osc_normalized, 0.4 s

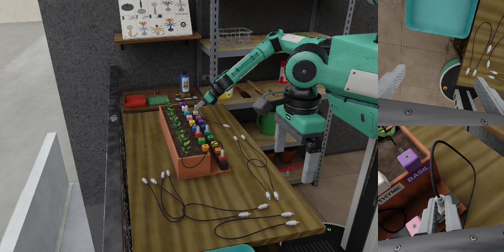R 559 -625 909, 62 -34 -71, -49 -87 -1, 12. L 580 380 1201, 0 0 -100, 0 -100 0, 110. Base. Camera 902 882 1569, -17 -88 -45, -98 20 -2

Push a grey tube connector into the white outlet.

[-0.017, -0.008, -0.143, 0.000, 0.000, 0.000, 1.00, -0.004, 0.009, 0.000, 0.000, 0.000, 0.000, -1.00, 0.000, 0.000, 0.000]
